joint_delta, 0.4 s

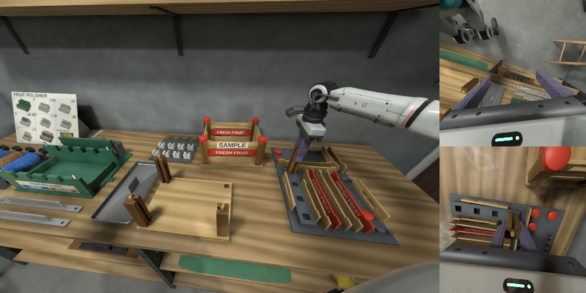R joints 104 68 -107 78 -84 88 -53, 481 -491 127, 0 -1 -100, 89 -45 0, 32. L joints 148 68 -125 104 114 -105 33, 381 381 298, 0 0 -100, 0 100 0, 128. Torso joints 343. Base. Camera 152 -29 526, 75 -27 -60, -34 -94 0

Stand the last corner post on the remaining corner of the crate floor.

R512501506502500518501488 L500501500500500500500500
